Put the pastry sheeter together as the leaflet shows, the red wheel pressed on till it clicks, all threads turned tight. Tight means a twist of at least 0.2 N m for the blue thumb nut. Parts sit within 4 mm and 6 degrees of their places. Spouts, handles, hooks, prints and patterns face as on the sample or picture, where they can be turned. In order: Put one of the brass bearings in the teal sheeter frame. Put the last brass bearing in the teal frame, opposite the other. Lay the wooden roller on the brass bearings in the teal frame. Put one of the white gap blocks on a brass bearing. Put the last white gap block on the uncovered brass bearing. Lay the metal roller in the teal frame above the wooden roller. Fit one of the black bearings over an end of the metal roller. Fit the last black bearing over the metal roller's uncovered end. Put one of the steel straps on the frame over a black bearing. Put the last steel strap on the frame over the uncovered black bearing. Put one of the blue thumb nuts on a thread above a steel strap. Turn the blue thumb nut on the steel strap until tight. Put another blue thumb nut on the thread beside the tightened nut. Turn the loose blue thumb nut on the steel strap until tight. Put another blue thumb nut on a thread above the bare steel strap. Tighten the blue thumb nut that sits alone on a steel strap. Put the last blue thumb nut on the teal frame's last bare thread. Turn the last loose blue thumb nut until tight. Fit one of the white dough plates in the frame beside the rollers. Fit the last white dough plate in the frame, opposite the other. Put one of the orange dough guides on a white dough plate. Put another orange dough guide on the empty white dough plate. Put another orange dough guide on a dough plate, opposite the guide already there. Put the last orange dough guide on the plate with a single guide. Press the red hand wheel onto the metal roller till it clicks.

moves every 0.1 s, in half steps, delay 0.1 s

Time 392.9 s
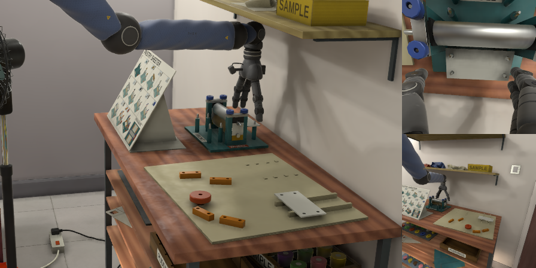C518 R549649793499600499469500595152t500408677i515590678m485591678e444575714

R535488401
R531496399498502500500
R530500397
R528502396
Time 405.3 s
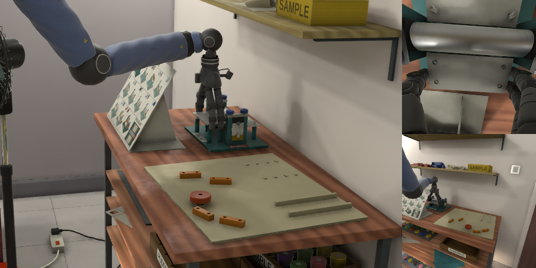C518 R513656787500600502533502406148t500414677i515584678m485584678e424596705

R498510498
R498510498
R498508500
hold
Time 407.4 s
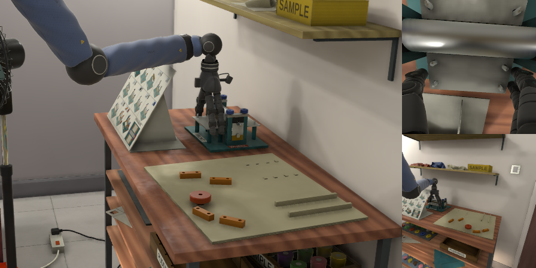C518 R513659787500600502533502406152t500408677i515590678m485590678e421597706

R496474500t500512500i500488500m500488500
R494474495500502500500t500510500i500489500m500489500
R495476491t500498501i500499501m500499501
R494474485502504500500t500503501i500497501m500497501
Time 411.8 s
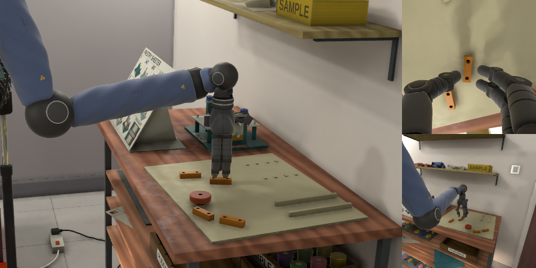C518 R520663682500600500501500400029t500473677i515525678m485525678e411613634

R504514504
R503520506
R502520504
R498518502
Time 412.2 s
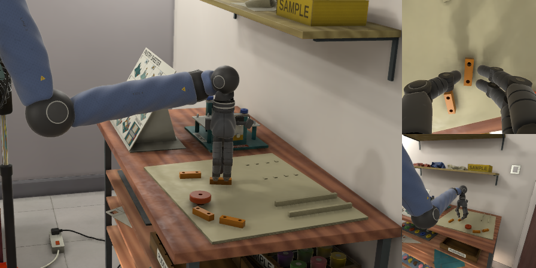C518 R521666682500600500501500400029t500473677i515525678m485525678e410613637

R498514500
R498508498
hold
hold
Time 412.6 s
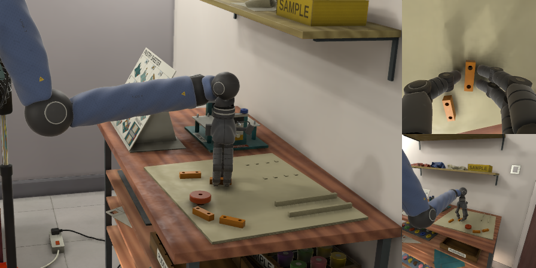C518 R521670683500600500501500400029t500473676i515525678m485525678e409614641

Rt500504500i500496500m500496500
Rt500505500i500495500m500495500
hold
Rt500505500i500495500m500495500
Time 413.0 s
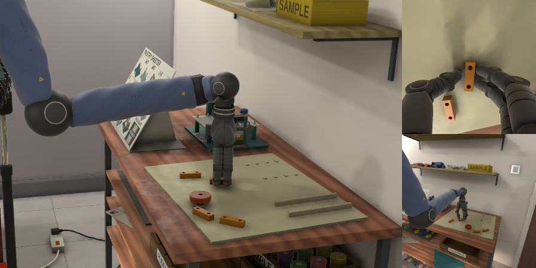C518 R521670683500600500501500400024t500476677i515521678m485521678e409614641

Rt500506500i500495500m500495500
Ri500495500m500495500
Rt500506499i500495500m500495500
Rt500503499i500499500m500499500
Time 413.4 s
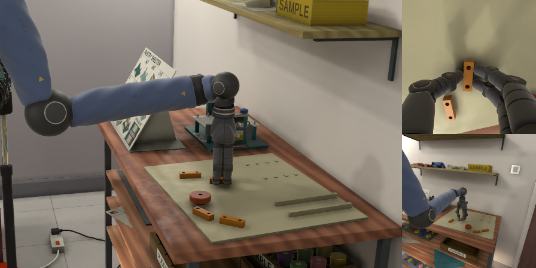C518 R521670683500600500501500400016t500478678i515517678m485517678e409614642

Rt500507498i500497499m500497499
Rt500511496i500495497m500494497
Rt500513495i500492497m500492497
hold
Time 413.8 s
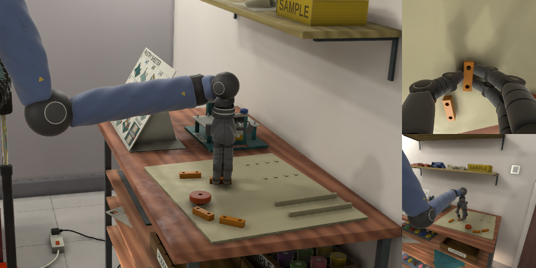C518 R521670683500600500501500400014t500480677i515516678m485516678e409614642

Ri500492497m500492497
hold
hold
R496486500
R496474502
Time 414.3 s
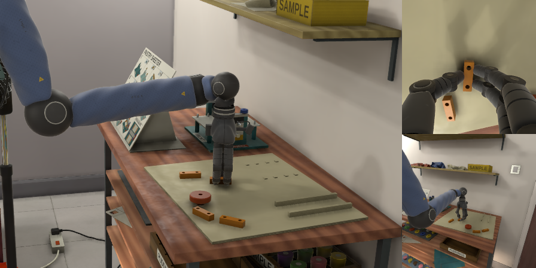C518 R521670683500600500501500400013t500480677i515516678m485516678e409614641

R498468516
R500470536500498498500
R501468563502494496500
R501466581502490496500
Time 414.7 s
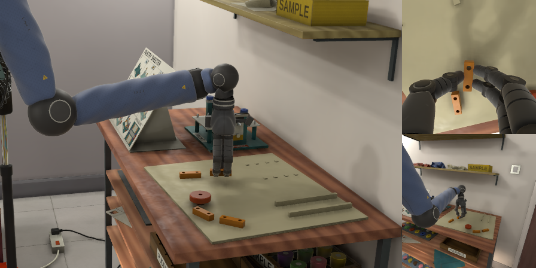C518 R521664688501600500502500400013t500480677i515516678m485516678e411613639

R497470596500490498500
R497476604500490498500
R494484608502490498500e525490565
R490486610504490500500
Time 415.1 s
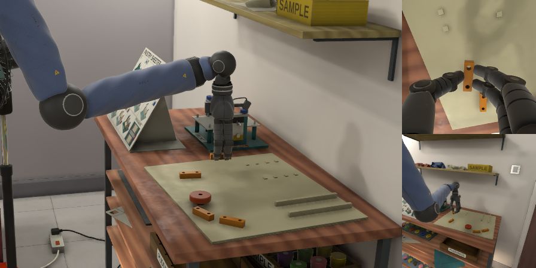C518 R522659709503600500510500400013t500480677i515516678m485516678e417611646

R490480610502490500500
R488474609502490500500
R488468605502490500500
R484466605504490500500
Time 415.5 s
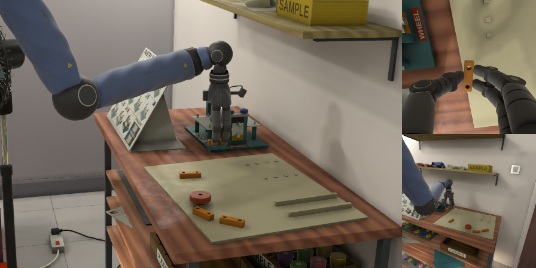C518 R520656733502600501517500401013t500480677i515516678m485516678e422609659

R483466603504490498500
R480466604502492500500
R478468606502492500500
R478472606502492500500
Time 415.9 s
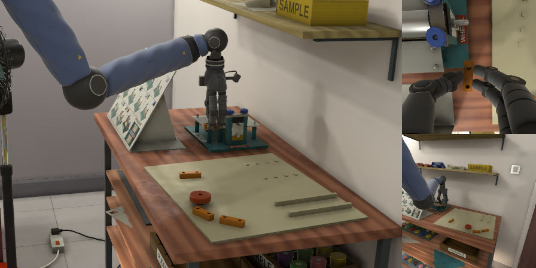C518 R517649756502600502524501403013t500480677i515516678m485516678e426605672

R476482606500492500500
R478486608500494500500
R476494606500494502500
R478498604500494502500
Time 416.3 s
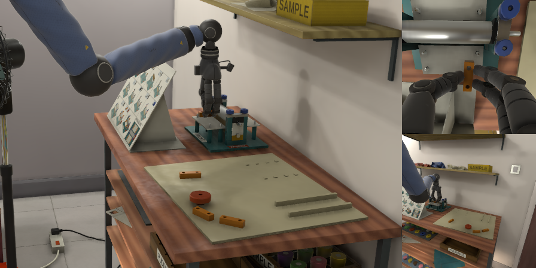C518 R512647779501600501529501404013t500480677i515516678m485516678e427600689

R484504595500494502500
R489508581500496500500
R494508558500496498500
R494506540
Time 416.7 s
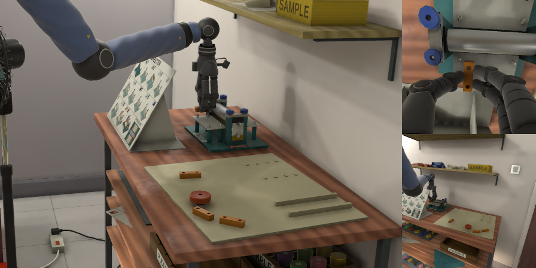C518 R510649798499600500533500405013t500480677i515516678m485516678e425593708

R496502518500500500500
R498498504500500500500
hold
R498496498
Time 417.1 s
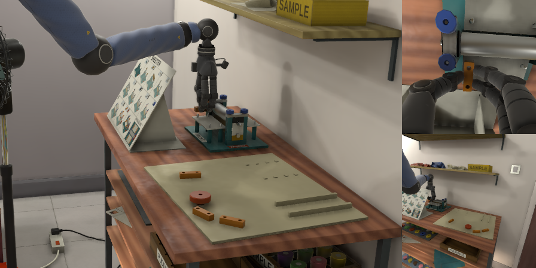C518 R509650802499600499534500406013t500480677i515516678m485516678e424591714

hold
R496500500498500498500
R496504498496500498500
R498508498496500498500
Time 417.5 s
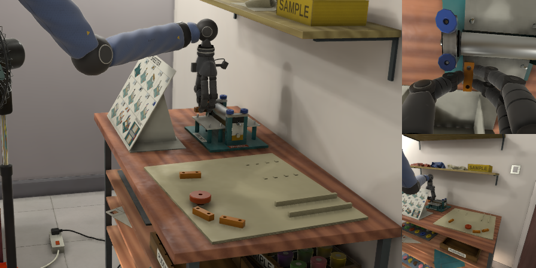C518 R509651802500600499534499406013t500480677i515516678m485516678e424591714

R498508498
R496510500
R496510500
R498508500
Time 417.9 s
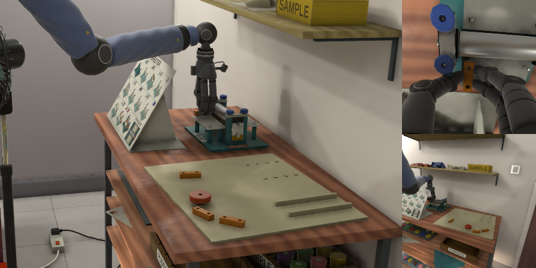C518 R509654802501600497534497406013t500480677i515516678m485516678e423591714

R498506498
hold
hold
Rt500511496i500491497m500491496
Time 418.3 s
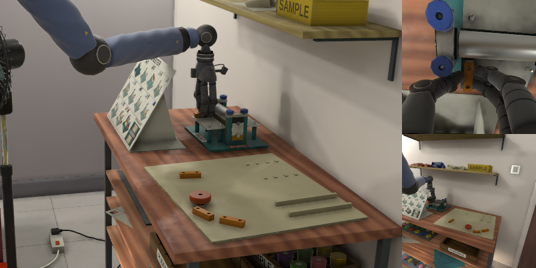C518 R509655802501600498534497406013t500480677i515516678m485516678e422591715

hold
Rt500508498i500493498m500493498
Rt500503499i500498499m500498499
Rt500499500i500501500m500501500
Rt500498500i500502500m500502500
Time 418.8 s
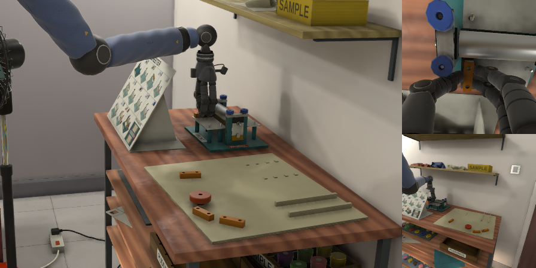C518 R509655802501600498534497406014t500480677i515516678m485516678e422591715

Rt500497500i500503500m500503500
Rt500496500i500504500m500504500
R498496500i500505500m500506500
hold
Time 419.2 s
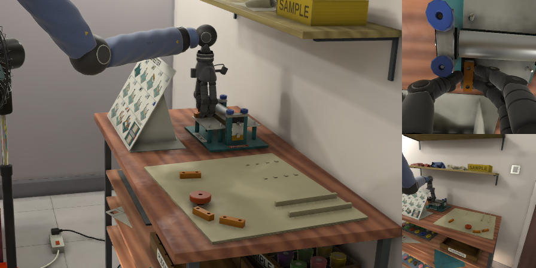C518 R509655802501600498534497406020t500476677i515519678m485519678e422591715

Rm500503500
hold
Ri500501500
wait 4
R496496498
hold
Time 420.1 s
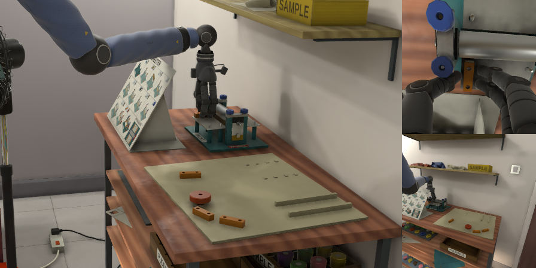C518 R509655802501600498534497406027t500475677i515524678m485524678e422591715

hold
hold
R498480500
R496466498t500499500i500501500m500501500
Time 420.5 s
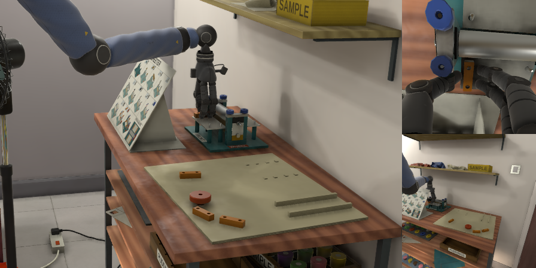C518 R509655802501600497534497406027t500475677i515524678m485524678e422591715

R498460496
R497464490
R495470473i500501500
R493482451502500500500
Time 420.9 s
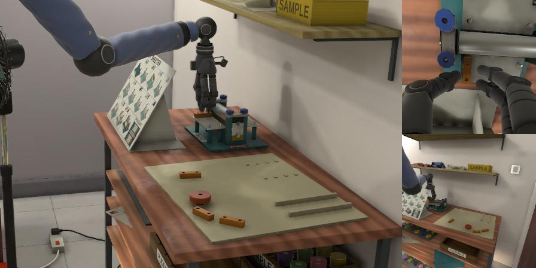C518 R509648801501600498534497406028t500474677i515524678m485524678e426591712

R494488427504500498500
R492490409506500499500
R495498397504500498500
R493508395504500498500
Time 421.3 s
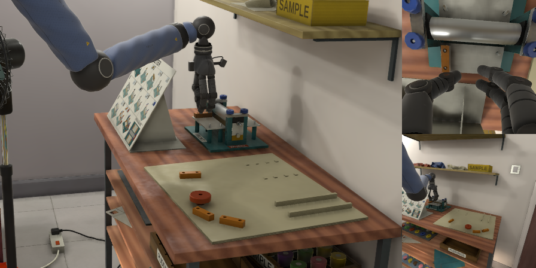C518 R508646784503600501534500406029t500474677i515525678m485525678e427598695

R494514395502502498500
R492516392502502498500
R492514392500504500500e485522418
R490514394498506502500e491516419
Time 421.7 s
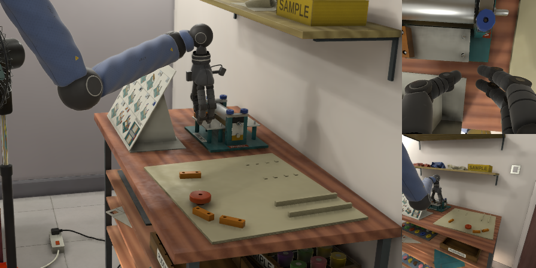C518 R507649762504600504533502405029t500474677i515525678m485525678e422606675

R492514394496506502500e490514422
R492518394496506504500e486512426
R491518396496506504500e486510430
R492518394496506504500e479510433
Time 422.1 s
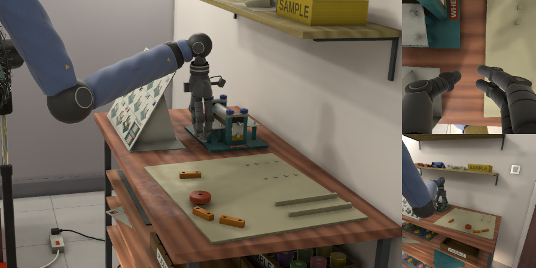C518 R505653739503600502528501404029t500474677i515525678m485525678e419610656

R491516396498506502500e458518445
R492516394498506502500e451518448
R490518394498506502500e458514447
R492516394498506500500
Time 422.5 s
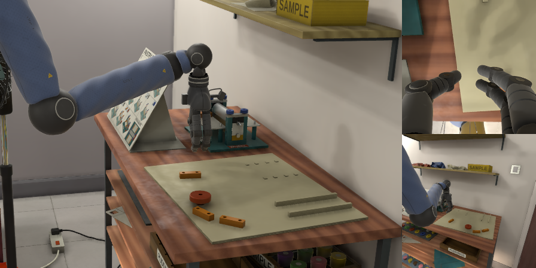C518 R504657716501600501524501403029t500474677i515525678m485525678e411614642

R492516407498506500500
R491516419498506502500
R492514441498504502500
R496510461498504502500
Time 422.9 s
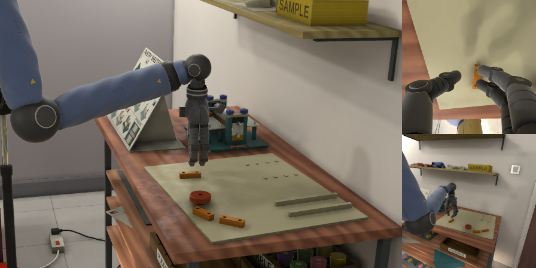C518 R503661697501600501520501402029t500474677i515525678m485525678e403616632

R496504479
hold
hold
hold
